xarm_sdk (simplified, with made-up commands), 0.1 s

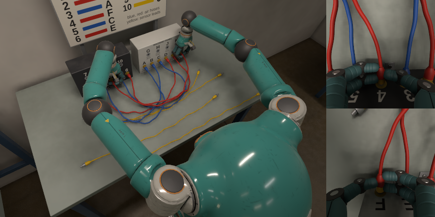R 674 -255 39, 6 1 -100, -6 100 1, 6, tips 0 -13 129, 12 10 131, -12 10 130. L 678 152 40, 11 -1 -99, 10 100 0, 6, tips 0 13 129, 12 -10 130, -12 -10 131. Base. Camera -23 330 850, 46 -32 -83, -53 -85 3
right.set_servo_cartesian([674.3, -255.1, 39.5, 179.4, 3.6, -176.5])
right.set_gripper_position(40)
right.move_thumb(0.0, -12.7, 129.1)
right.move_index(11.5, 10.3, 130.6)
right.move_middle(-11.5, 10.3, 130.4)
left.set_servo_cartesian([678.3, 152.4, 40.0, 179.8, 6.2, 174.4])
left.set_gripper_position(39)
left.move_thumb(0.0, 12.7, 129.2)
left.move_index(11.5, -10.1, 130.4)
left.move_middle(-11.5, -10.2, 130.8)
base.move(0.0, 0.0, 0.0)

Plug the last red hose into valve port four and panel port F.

right.set_servo_cartesian([684.3, -255.6, 37.5, 179.4, 3.6, -176.0])
right.set_gripper_position(0)
right.move_thumb(0.0, 5.6, 116.2)
right.move_index(11.5, -5.6, 120.7)
right.move_middle(-11.5, -5.7, 120.5)
left.set_servo_cartesian([689.2, 152.0, 38.0, 179.9, 5.7, 175.4])
left.set_gripper_position(0)
left.move_thumb(0.0, -6.0, 115.2)
left.move_index(11.5, 5.3, 120.7)
left.move_middle(-11.5, 5.7, 120.7)
base.move(-0.3, 0.0, 0.0)
